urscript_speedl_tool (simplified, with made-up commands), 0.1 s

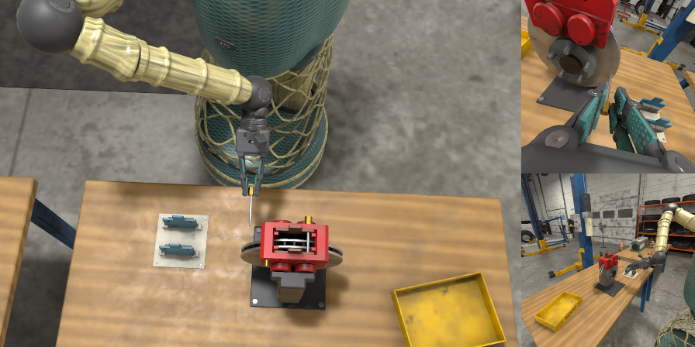R -30 1235 444, -4 53 -85, -100 0 4, 16. Base. Camera 1435, -1 93 36, 100 1 0

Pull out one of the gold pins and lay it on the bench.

speedl(in_tool([-0.146, 0.110, 0.134, 0.00, -0.11, -0.01]), a=5)
rq_move(255)
set_base([0.000, 0.000, 0.00])
